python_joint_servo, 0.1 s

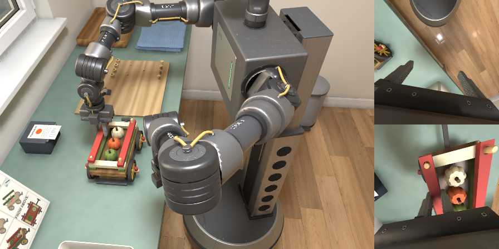R joints 97 1 -113 74 -65 12 89, 581 -31 900, 3 7 -100, -97 25 -1, 21. L joints 114 45 -125 140 -66 -3 -157, 364 299 940, 0 0 -100, -41 91 0, 110. Torso joints 738. Base. Camera 394 807 1761, -12 -68 -72, -99 17 0
right.servo_j([1.687, 0.021, -1.976, 1.283, -1.138, 0.213, 1.548])
right.gripper.move(0.021)
left.servo_j([1.988, 0.789, -2.189, 2.446, -1.146, -0.047, -2.738])
left.gripper.move(0.110)
torso.move(0.738)
base.move(0.000, 0.000, 0.000)

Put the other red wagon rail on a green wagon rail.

right.servo_j([1.682, 0.021, -1.978, 1.281, -1.134, 0.209, 1.546])
right.gripper.move(0.000)
